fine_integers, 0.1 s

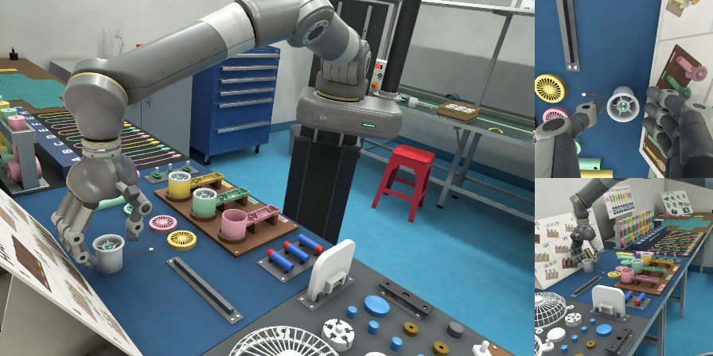R 654 -391 61, 0 0 -100, 81 -59 0, 70, tips 0 -48 176, 30 46 178, 0 46 178, -30 46 178. Base. Camera 1206 -52 502, -90 -10 -42, -16 98 12
65428,-39111,6069,-27959,-14294,-16,7003,0,-4753,17603,3034,4553,17785,0,4580,17835,-3034,4562,17805,0,0,0

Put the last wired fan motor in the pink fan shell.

65430,-39110,6070,-27962,-14311,-40,6611,0,-4353,17603,3034,4153,17785,0,4180,17835,-3034,4162,17805,15,0,4
